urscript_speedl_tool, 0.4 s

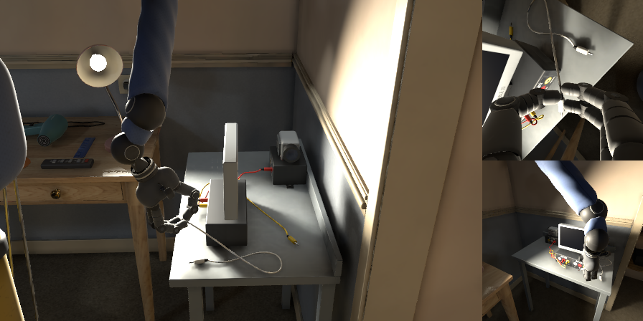R -148 714 1029, 44 89 15, -73 44 -52, 2, tips 0 -14 159, 15 7 160, -15 13 160. Base. Camera 787, 0 46 89, 100 0 0

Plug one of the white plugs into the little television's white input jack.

speedl(in_tool([-0.110, -0.058, 0.020, 0.16, -0.09, 1.19]), a=5)
rq_move(255)
set_thumb([0.000, 0.000, 0.000])
set_index([0.000, 0.000, 0.000])
set_middle([0.000, 0.000, 0.000])
set_base([0.000, 0.000, 0.000])
